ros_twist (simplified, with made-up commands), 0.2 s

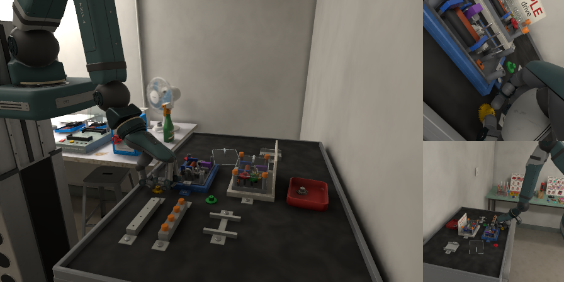R 472 -161 3, 0 -26 -97, 100 -5 1, 3, tips 18 34 106, 18 61 108, 6 43 74. Base. Camera 711 -655 315, -21 92 -33, 97 23 1

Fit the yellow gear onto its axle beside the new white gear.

twist: {linear: {x: 0.000, y: -0.002, z: -0.006}, angular: {x: 0.00, y: 0.00, z: 0.00}}
gripper: {position: 0.003}
thumb: {thumb_x: 0.000, thumb_y: 0.000, thumb_z: 0.000}
index: {index_x: 0.000, index_y: 0.000, index_z: 0.000}
middle: {middle_x: 0.000, middle_y: 0.000, middle_z: 0.000}
cmd_vel: {linear: {x: 0.000, y: 0.000}, angular: {z: 0.00}}
